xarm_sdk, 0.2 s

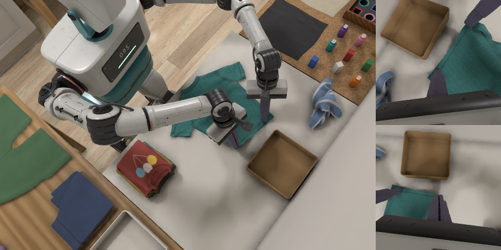R 590 -44 68, 27 -3 -96, -22 -97 -3, 2. L 626 113 18, 21 -27 -94, -88 -47 -6, 0. Base. Camera 692 -330 1065, -26 25 -93, 85 52 -10
right.set_servo_cartesian([589.8, -43.9, 68.5, -178.3, -15.8, -13.3])
right.set_gripper_position(16)
left.set_servo_cartesian([626.4, 113.0, 17.7, -176.1, -19.7, -63.3])
left.set_gripper_position(0)
base.move(0.0, 0.0, 0.0)

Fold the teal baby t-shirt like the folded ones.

right.set_servo_cartesian([594.3, -45.8, 65.0, -178.3, -15.8, -15.1])
right.set_gripper_position(0)
left.set_servo_cartesian([630.8, 120.5, 16.7, -176.7, -19.7, -60.9])
base.move(-0.1, 0.0, 0.0)
